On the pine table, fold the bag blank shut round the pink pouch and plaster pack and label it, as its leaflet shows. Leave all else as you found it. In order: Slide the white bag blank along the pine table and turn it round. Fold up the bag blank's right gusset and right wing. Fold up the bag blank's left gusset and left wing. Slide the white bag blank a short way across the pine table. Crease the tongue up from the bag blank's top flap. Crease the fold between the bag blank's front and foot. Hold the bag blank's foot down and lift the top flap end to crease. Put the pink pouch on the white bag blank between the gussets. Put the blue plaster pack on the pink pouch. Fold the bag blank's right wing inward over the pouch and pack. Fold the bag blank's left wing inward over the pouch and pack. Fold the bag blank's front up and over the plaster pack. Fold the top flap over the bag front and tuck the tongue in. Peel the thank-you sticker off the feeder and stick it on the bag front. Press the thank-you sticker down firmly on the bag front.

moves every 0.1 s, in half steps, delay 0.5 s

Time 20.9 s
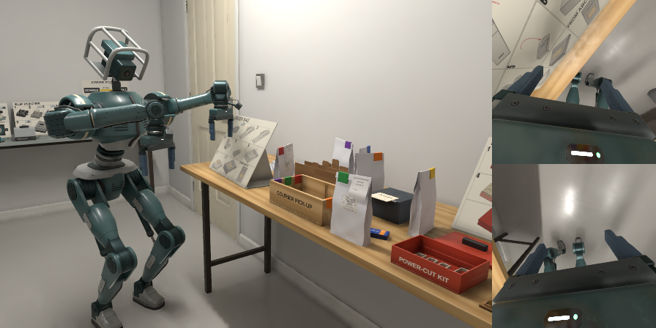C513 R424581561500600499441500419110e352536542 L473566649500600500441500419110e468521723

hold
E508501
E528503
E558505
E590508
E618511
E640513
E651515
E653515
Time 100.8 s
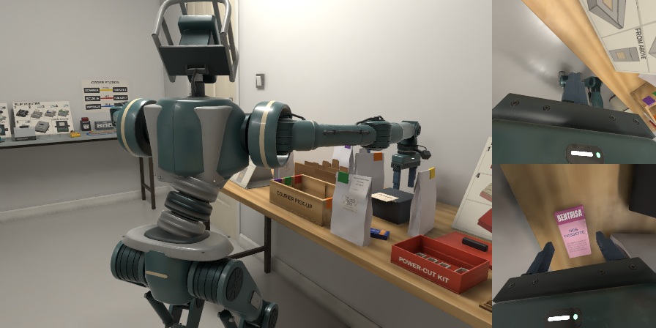C513 R646600573500600500417500444080e596542517 L458584632519598491588479457000e381536604

R498530500
R500524500
R500514500
hold
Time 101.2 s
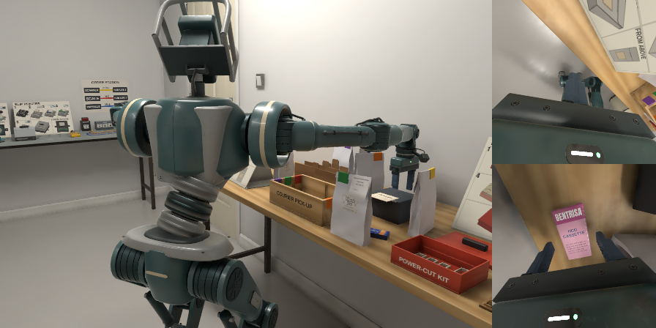C513 R645605574500600500418500443080e596544518 L458584632519598491588479457000e381536604

hold
R500500500500500500497
R500500500500500500496
hold
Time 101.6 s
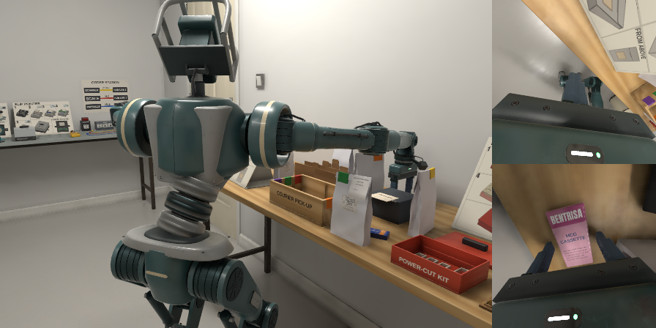C513 R645610574500600500418500443080e595546518 L458584632519598491588479457000e381536604

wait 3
R502500500500500500497
hold
R500500500500500500497
hold
R500500500500500500497
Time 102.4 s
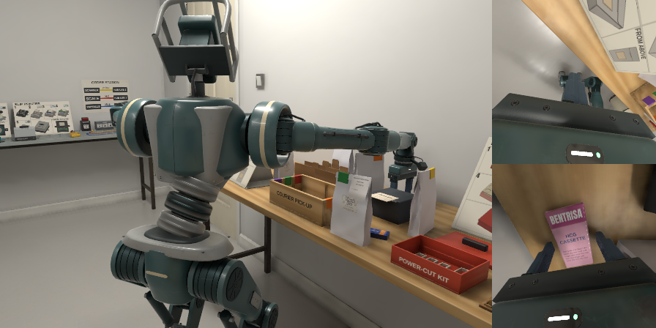C513 R645610574500600500418500443076e595546518 L458584632519598491588479457000e381536604

hold
R500500500500500500497
hold
R500500500500500500497
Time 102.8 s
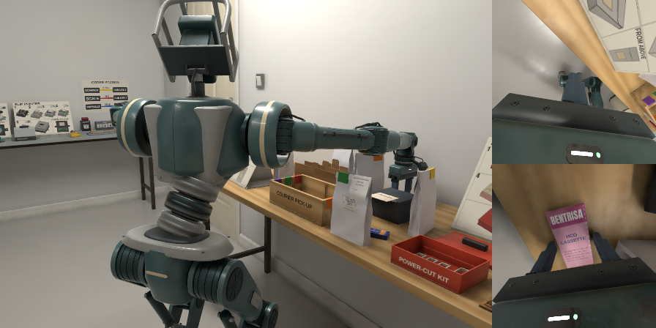C513 R645610574500600500418500443070e595546518 L458584632519598491588479457000e381536604

hold
R500500500500500500497
hold
hold
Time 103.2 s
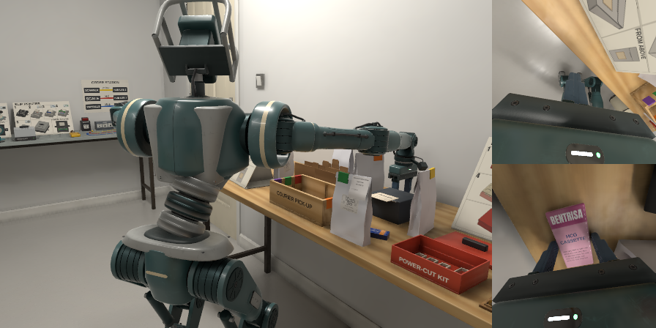C513 R645610574500600500418500443064e595546518 L458584632519598491588479457000e381536604

R500500500500500500497
hold
hold
hold
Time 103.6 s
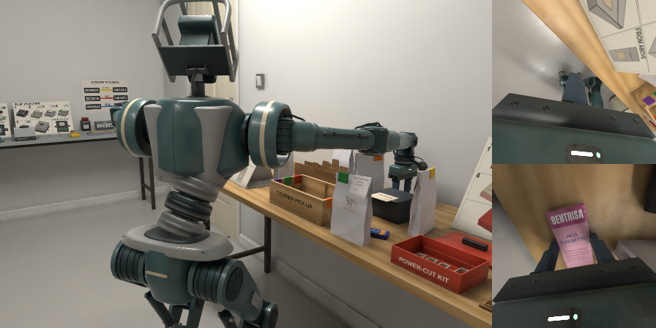C513 R645610574500600500418500443058e595546518 L458584632519598491588479457000e381536604

R500480500500500500497 L500488504500498502512
R500454500500500500496 L501474508500498502516
R500430502500496500500 L501468510502498502500
R500418500500494500500 L499470512502496504516
R500406500500490500500e502452498 L499468512502496504500e508492503
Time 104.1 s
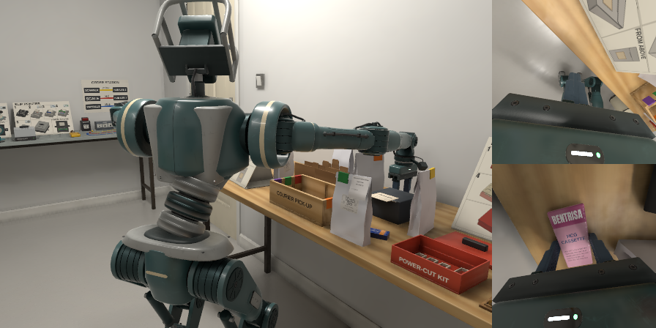C513 R645610574500600500418500443056e595546518 L458584632519598491588479457000e381536604

R500398500500488500500 L499464512502496504509e513482505
R498394502500488500500 L500464514500496504500
R498396502500488500500 L502464514500496504510
R498400500498486500500 L501466512502496504500
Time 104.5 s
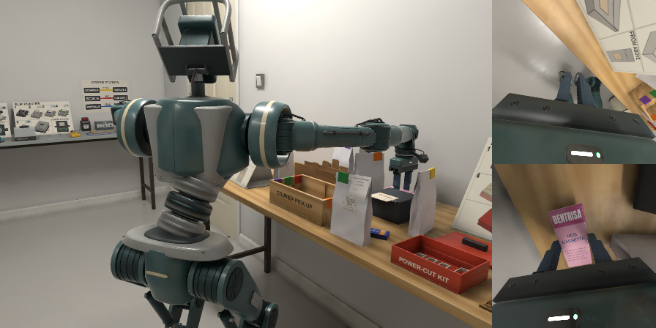C513 R645599574500600500419500442053e596540517 L458579634517598492589481459020e383533605

R490404501498486500500 L499464512502496504510
R472424501500488500500 L499464512500496504500
R450446502500488500500 L501462512500496504509
R428472503500488500500 L501464512502496504500
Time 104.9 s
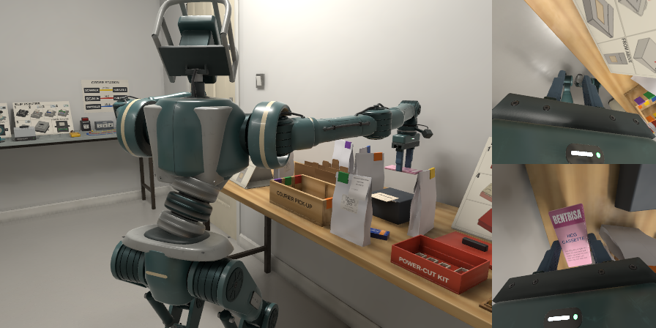C513 R645577574500600500424500435053e595530519 L458571637515599493591484461038e386530606

R408488505500488502500 L499464512502498504509
R396496505500488502500 L500466514502496504500
R394500505500488502500 L502466514503496506507
R394500505498488502500 L501464512501496506500
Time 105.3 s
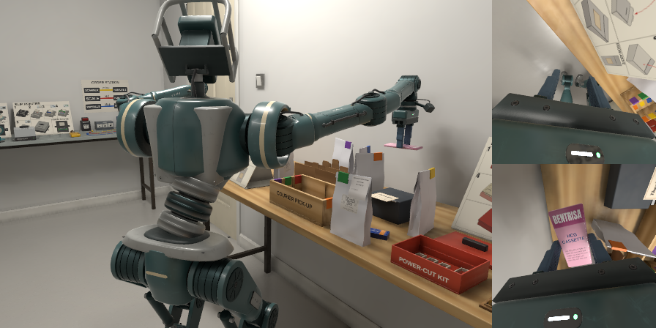C513 R640558575500600500431500428053e594523517 L458563640512599495592487464056e389526607

R394498505498486502500 L500460514500496504504
R394494505500486502500 L500460514502496504500e518466496
R394492507500488502500 L500458514503496506500e521454493
R394490507500488502500 L500454516503496506500e523454491
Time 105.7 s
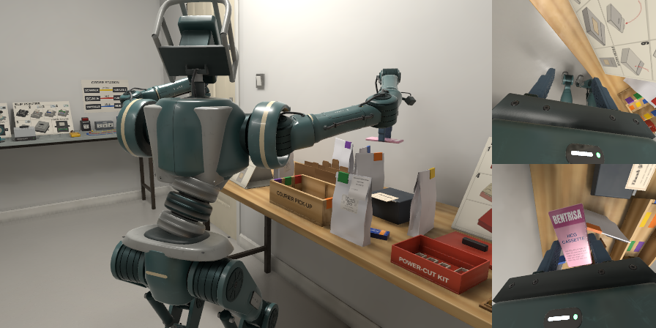C513 R620555576501600500438501422053e598525507 L459555643509600497594490466074e393522607

R396488507500488502500e492482519 L500452518500494504503e527456491
R402488506500488502500e488470520 L500456516500494504500e527464493
R412488505500490502500e489472522 L501464512502496504500e525472493
R434492504500492502500e490482519 L501472510502498504500e521476491
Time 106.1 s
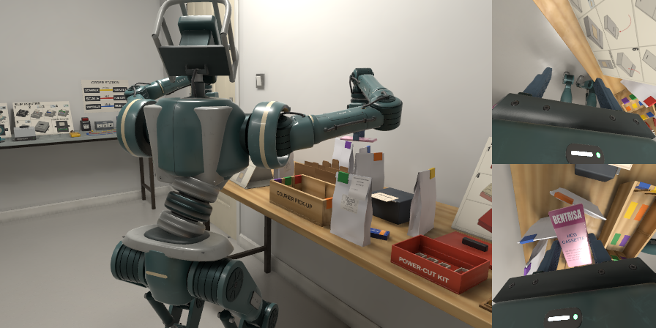C513 R597554577501600500446500416053e598525507 L459547646505600498595494469080e398515607

R456494503 L501478508e517478492
R478496501500498500500 L500486504500498502500e510488497
hold
hold
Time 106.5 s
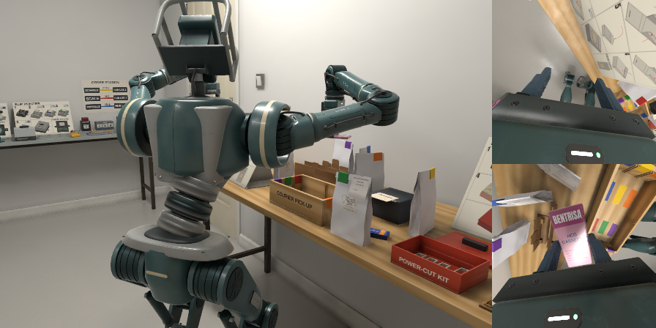C513 R573551578500600500455500411053e596520511 L459536649502600499596498473083e403507605

R500502500
hold
hold
B500500499
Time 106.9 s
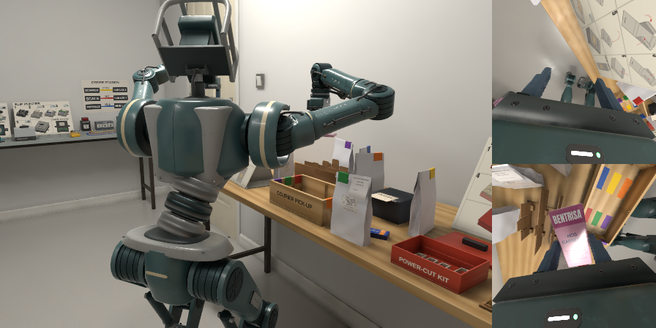C513 R567550579501600500457501410053e595518513 L459533650500600500597500474083e406504604

B500501495
B499502489
B498503483
B498505477
L500500500 B498506471
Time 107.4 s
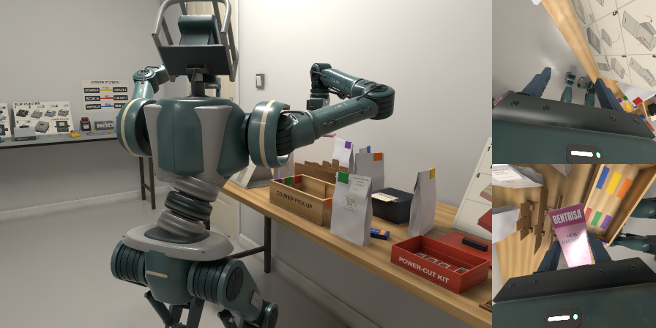C513 R567550579500600500457500410053e595518513 L459533651500600500597500474083e406504604

B497507466
B497507461
R500500500 B497508456
B496509451
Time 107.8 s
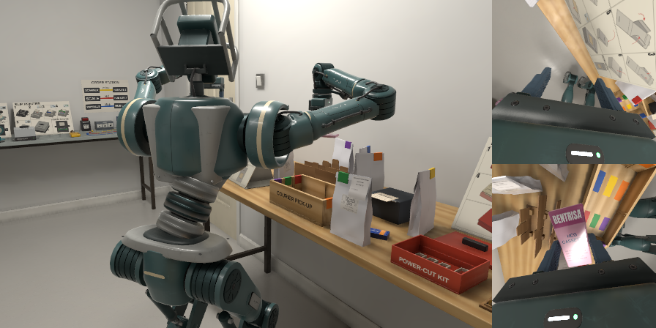C513 R569550573500600500452500412053e594518506 L465533651500600500595500470083e410504607

B496511446
B496512441
B495512438
B495512434
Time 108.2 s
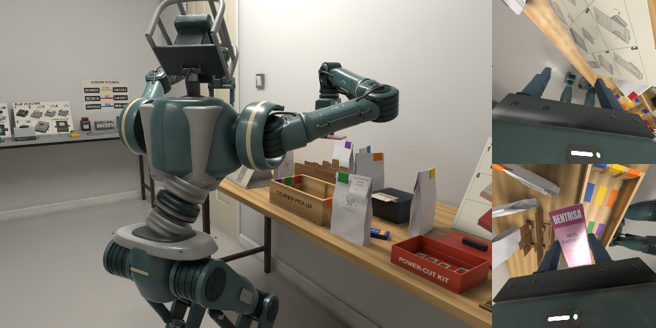C513 R574550559500600500441500419053e590518491 L481533650500600500590500457083e419504613

B495513430
B495515426
B495515423
B494515422
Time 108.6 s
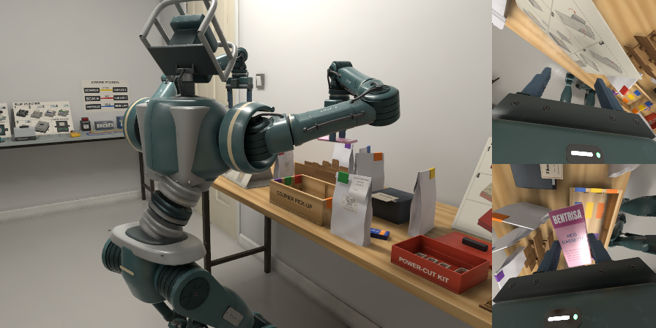C513 R577551539500600500427500431053e581518470 L502533645500600500581500441083e434504619

B494515420
B494516419
B494517416
B494517417
